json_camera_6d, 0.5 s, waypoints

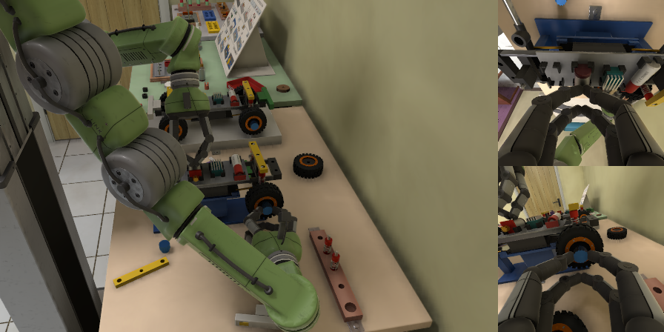R 37 111 869, -13 -41 90, 99 5 16, 15, tips 17 -15 146, 18 16 146, -18 5 142, -18 -5 142. L -118 -13 874, 10 99 2, 98 -11 14, 0, tips 18 8 147, 18 -4 144, -18 -5 147, -18 7 147. Base. Camera 670, 0 -81 -58
{"right": {"position": [0.037, 0.111, 0.869], "rotation": [0.109, -0.910, -0.400, 0.986, 0.048, 0.160], "gripper": 0.015, "thumb": [0.017, -0.015, 0.146], "index": [0.018, 0.016, 0.146], "middle": [-0.018, 0.005, 0.142], "ring": [-0.018, -0.005, 0.142]}, "left": {"position": [-0.118, -0.013, 0.874], "rotation": [-0.141, -0.010, 0.990, 0.984, -0.107, 0.139], "gripper": 0.000, "thumb": [0.018, 0.008, 0.147], "index": [0.018, -0.004, 0.144], "middle": [-0.018, -0.005, 0.147], "ring": [-0.018, 0.007, 0.147]}, "base": [0.000, 0.000, 0.000]}

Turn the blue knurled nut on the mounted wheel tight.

{"right": {"position": [0.036, 0.110, 0.868], "rotation": [0.237, -0.898, -0.371, 0.962, 0.164, 0.218], "gripper": 0.001, "thumb": [0.018, 0.011, 0.133], "index": [0.018, -0.020, 0.126], "middle": [-0.018, -0.018, 0.128], "ring": [-0.018, 0.018, 0.128]}, "left": {"position": [-0.117, -0.005, 0.881], "rotation": [-0.141, -0.012, 0.990, 0.985, -0.102, 0.139], "gripper": 0.000, "thumb": [0.018, 0.002, 0.144], "index": [0.018, 0.003, 0.143], "middle": [-0.018, 0.006, 0.142], "ring": [-0.018, -0.003, 0.142]}, "base": [0.000, 0.000, 0.000]}
